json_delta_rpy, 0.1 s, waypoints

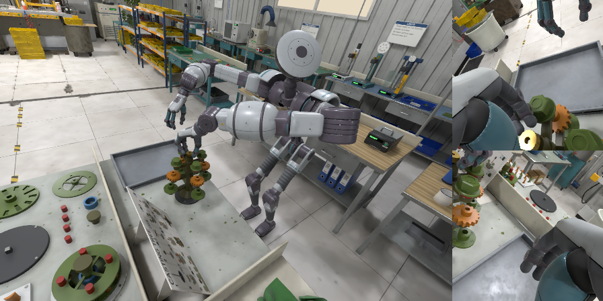R 675 -300 1031, 0 0 -100, 94 34 1, 50, tips 21 23 153, 34 93 154, 9 93 154. L 750 0 1048, -1 1 -100, -46 89 1, 31, tips 21 -31 153, 34 -83 154, 9 -83 154. Base. Camera 1133 719 1643, -53 -63 -57, -81 57 12

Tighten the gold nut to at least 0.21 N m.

{"right": {"position": {"x": 0.0, "y": -0.1, "z": 0.1}, "rotation": {"roll": 0.2, "pitch": -0.3, "yaw": 0.4}, "grip": 0.43, "thumb": {"thumb_x": 0.2, "thumb_y": -0.3, "thumb_z": 0.2}, "index": {"index_x": 0.0, "index_y": 0.1, "index_z": -0.1}, "middle": {"middle_x": 0.0, "middle_y": 0.1, "middle_z": 0.0}}, "left": {"position": {"x": -1.1, "y": 0.1, "z": 1.0}, "rotation": {"roll": -0.1, "pitch": -0.1, "yaw": 20.8}, "thumb": {"thumb_x": 0.2, "thumb_y": -0.6, "thumb_z": -0.1}, "index": {"index_x": -0.3, "index_y": -0.6, "index_z": -0.1}, "middle": {"middle_x": 0.0, "middle_y": -0.1, "middle_z": 0.0}}, "base": {"forward": 0.1, "left": 0.0, "turn_left": 0.0}}
